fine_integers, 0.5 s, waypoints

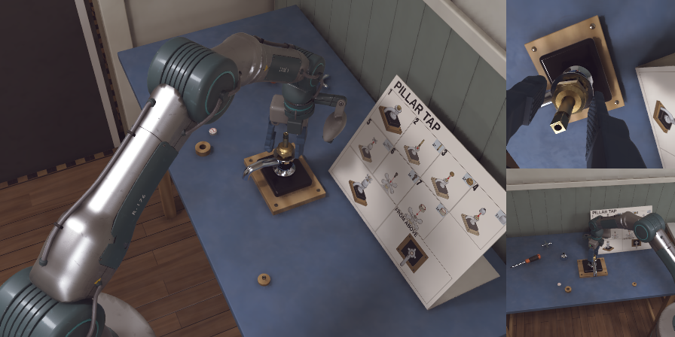R 703 117 939, 0 0 -100, 53 -85 0, 52. Base. Camera -28 -489 2000, 45 46 -77, 71 -70 -1
70288,11748,93901,30165,8665,-21,5222,0,0,0

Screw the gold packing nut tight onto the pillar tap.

71418,13505,93892,23661,20611,-82,5222,3,1,0
